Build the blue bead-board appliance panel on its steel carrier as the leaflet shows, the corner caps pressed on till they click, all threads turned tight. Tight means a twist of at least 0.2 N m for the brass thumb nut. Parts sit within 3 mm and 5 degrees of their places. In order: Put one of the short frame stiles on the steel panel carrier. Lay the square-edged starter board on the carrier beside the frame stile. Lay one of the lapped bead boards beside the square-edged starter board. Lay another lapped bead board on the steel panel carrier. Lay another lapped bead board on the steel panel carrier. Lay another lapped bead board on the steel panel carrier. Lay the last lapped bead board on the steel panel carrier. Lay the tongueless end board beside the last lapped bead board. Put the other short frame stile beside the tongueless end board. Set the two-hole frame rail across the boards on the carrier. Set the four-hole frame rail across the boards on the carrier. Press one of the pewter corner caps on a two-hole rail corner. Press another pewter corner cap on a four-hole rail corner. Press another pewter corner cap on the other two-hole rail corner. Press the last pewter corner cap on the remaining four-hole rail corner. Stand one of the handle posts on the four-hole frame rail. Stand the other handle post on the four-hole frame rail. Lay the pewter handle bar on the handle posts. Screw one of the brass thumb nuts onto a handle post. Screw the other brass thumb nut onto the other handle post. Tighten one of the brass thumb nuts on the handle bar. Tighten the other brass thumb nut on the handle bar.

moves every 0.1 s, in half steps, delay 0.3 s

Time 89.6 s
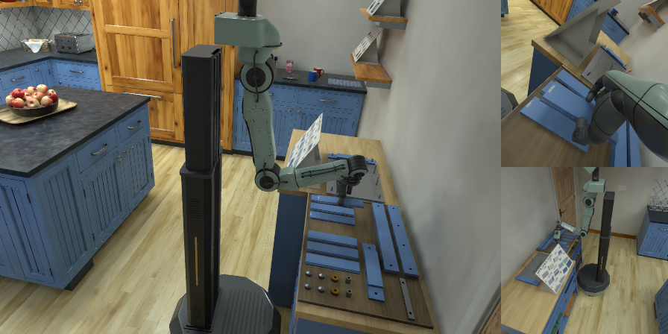C528 R613703562499600495516505599026t522525629i522586630m508554576r487552567e532669546

R541458590502490500500
R541458590502490500500
R542460592502490500500
R542460592502490500500
R542458592502490500500
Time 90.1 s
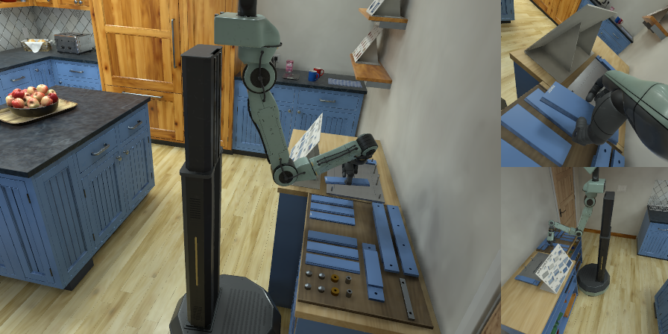C528 R624692587499600495507505600026t522525629i522586630m508554576r487552567e548665552

R541458590502490500500
R541460590502492500500
R541460590502492500500
R541458590502492498500
R541458590502492498500
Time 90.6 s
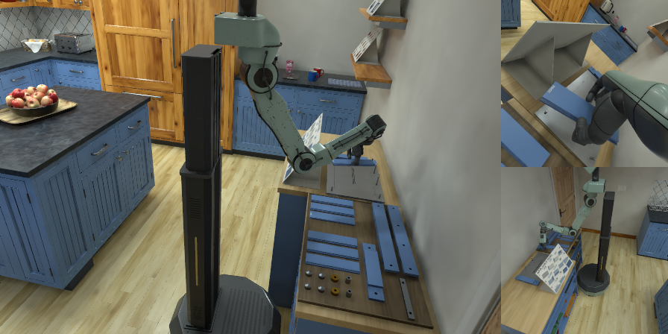C528 R635681613499600495497505600026t522525629i522586630m508554576r487552567e566655563

R540458593502492500500
R539458591502494500500
R541460588502496498500
R540462583
R534466573
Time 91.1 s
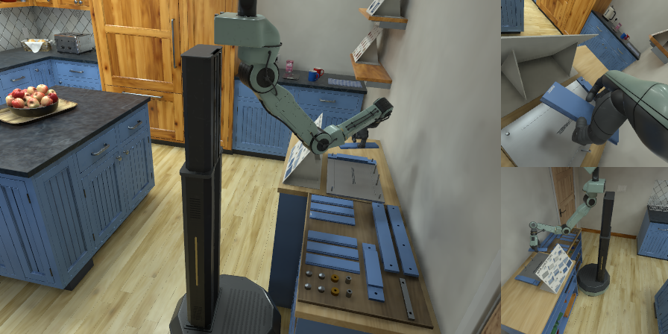C528 R647670638499600495489505599026t522525629i522586630m508554576r487552567e582639579

R526472559502500498500
R518482536t500510497i501492498
R508492513
hold
R502500498502500498500
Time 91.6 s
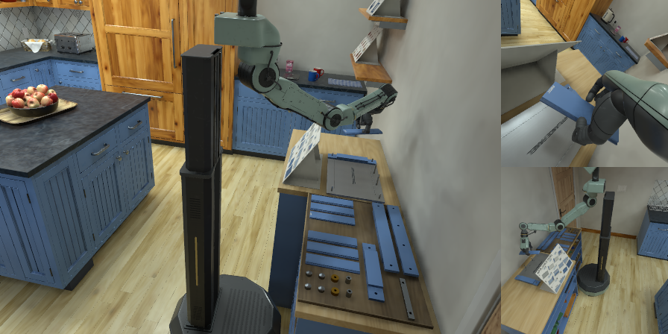C528 R656660660499600494487505599026t522525629i522586630m508554576r487552567e592618592

hold
R500502500
R500510500e500508500
R500520498e500520500
R500530498e500530500
